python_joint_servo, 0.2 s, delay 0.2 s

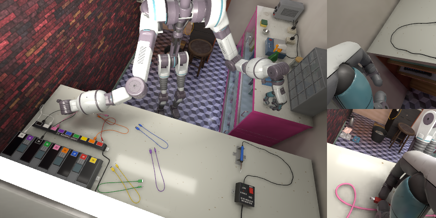R joints 71 15 103 75 -98 -100 135, 288 -749 9, -8 -8 -99, -67 74 0, 0, tips 23 42 133, 28 65 137, 9 56 79. L joints 24 31 10 113 21 -97 18, 621 482 202, 0 1 -100, -94 -34 -1, 2, tips 24 -42 133, 27 -75 135, 9 -54 93. Torso joints 568. Base. Camera 1010 -382 1102, -48 15 -86, 22 97 5
right.servo_j([1.245, 0.266, 1.795, 1.313, -1.712, -1.746, 2.349])
right.gripper.move(0.000)
right.move_thumb(0.023, 0.042, 0.133)
right.move_index(0.028, 0.065, 0.137)
right.move_middle(0.009, 0.056, 0.079)
left.servo_j([0.416, 0.548, 0.183, 1.972, 0.358, -1.693, 0.314])
left.gripper.move(0.002)
left.move_thumb(0.024, -0.042, 0.133)
left.move_index(0.027, -0.075, 0.135)
left.move_middle(0.009, -0.054, 0.093)
torso.move(0.568)
base.move(0.000, 0.000, 0.000)

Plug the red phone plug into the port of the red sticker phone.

right.servo_j([1.232, 0.270, 1.805, 1.295, -1.699, -1.738, 2.362])
right.move_thumb(0.023, 0.041, 0.133)
right.move_index(0.028, 0.066, 0.137)
right.move_middle(0.009, 0.055, 0.080)
left.servo_j([0.417, 0.548, 0.181, 1.973, 0.357, -1.693, 0.314])
left.gripper.move(0.003)
left.move_index(0.026, -0.075, 0.135)
